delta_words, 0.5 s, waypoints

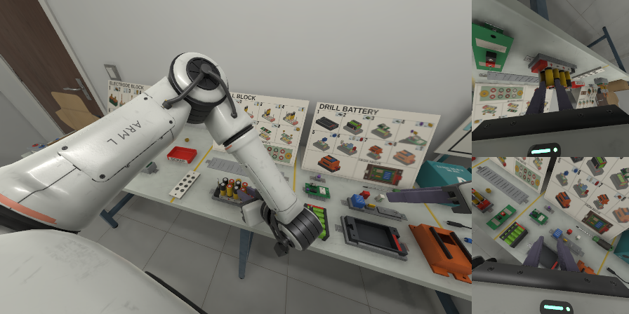R 423 334 245, -12 82 56, 98 0 21, 36. L 31 435 334, -34 57 75, -91 -1 -41, 24. Base. Head 27 40. Camera 516, 0 64 77, 100 0 0

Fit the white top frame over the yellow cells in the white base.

R right 0 ccw 1 L right 29 up 51 away 10 tipaway 3 ccw 5 tipright 12 open 8 B500500500 E499500
